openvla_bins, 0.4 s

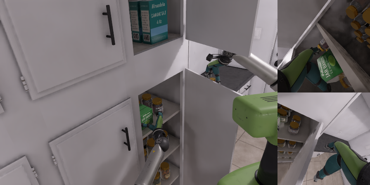R 396 -65 1096, 9 88 47, -27 -43 86, 96, tips 15 -12 123, 21 106 124, 4 106 125, -13 107 122, -28 104 102. L 47 146 1165, -71 -39 58, -70 39 -59, 96, tips 15 28 114, 21 -120 115, 4 -121 116, -13 -121 113, -28 -116 94. Camera 742, -9 -88 -47

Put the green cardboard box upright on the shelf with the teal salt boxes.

128 128 128 128 128 128 255 128 128 128 128 128 128 128 128 128 128 128 128 128 128 128 111 127 146 128 128 128 255 128 127 129 128 128 128 128 127 128 128 128 128 128 128 128
